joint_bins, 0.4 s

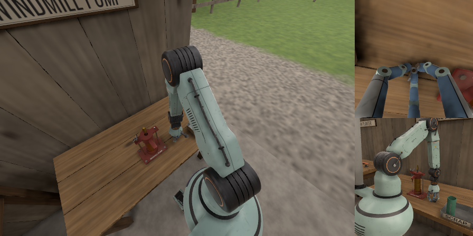R joints 14 45 123 13 6 -100, 359 -96 14, 0 0 -100, 28 96 0, 13, tips 0 -15 146, 13 8 146, -11 7 145. Torso joints 292. Base. Camera 28 162 796, 47 -39 -79, -64 -77 0

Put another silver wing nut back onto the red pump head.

128 118 132 120 133 136 1 128 128 128 128 128 128 128 128 128 128 128 128 128
